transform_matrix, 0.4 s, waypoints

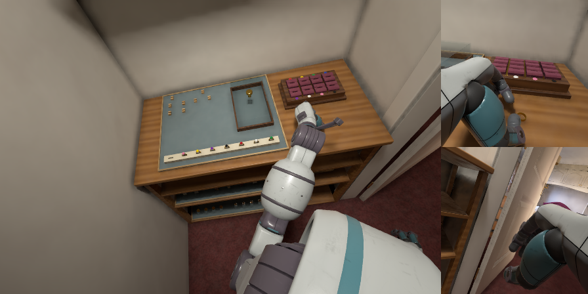R 428 -70 623, 56 13 -82, 83 -17 53, 30, tips 21 33 154, 30 83 155, 6 83 154. L 697 334 833, 58 -27 -77, -58 -80 -16, 11, tips 24 -36 133, 26 -80 135, 9 -54 93. Base. Camera 61 249 1604, 38 40 -83, 51 -84 -18
right matrix: 0.074 0.828 0.555 0.428 0.977 -0.171 0.126 -0.070 0.200 0.533 -0.822 0.623; gripper: 0.030; thumb: 0.021 0.033 0.154; index: 0.030 0.083 0.155; middle: 0.006 0.083 0.154
left matrix: 0.565 -0.585 0.582 0.697 -0.541 -0.795 -0.274 0.334 0.623 -0.160 -0.766 0.833; gripper: 0.011; thumb: 0.024 -0.036 0.133; index: 0.026 -0.080 0.135; middle: 0.009 -0.054 0.093
base: 0.000 0.000 0.000

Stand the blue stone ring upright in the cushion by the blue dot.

right matrix: 0.073 0.828 0.556 0.428 0.977 -0.171 0.126 -0.070 0.200 0.534 -0.822 0.623
left matrix: 0.718 -0.226 0.658 0.696 -0.175 -0.974 -0.143 0.332 0.673 -0.012 -0.739 0.823; gripper: 0.010
